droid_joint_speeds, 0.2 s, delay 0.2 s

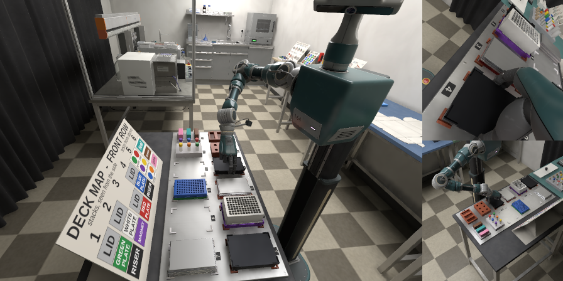R joints 24 81 -65 133 76 -36 -36, 278 -161 23, 0 0 -100, 20 98 0, 86, tips 15 -4 124, 23 99 125, 6 96 125, -10 43 56, -22 42 51. Torso joints 783. Base. Camera 595 481 613, -27 -79 -55, -96 29 5

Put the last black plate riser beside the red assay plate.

[0.00, 0.00, 0.00, 0.00, 0.00, 0.00, 0.00, 0.09, -0.005, -0.143, -0.006, 0.005, 0.081, -0.010, 0.000, 0.065, 0.000, 0.000, 0.000, 0.000, 0.000, 0.000, 0.000, 0.000, 0.000, 0.000, 0.00]
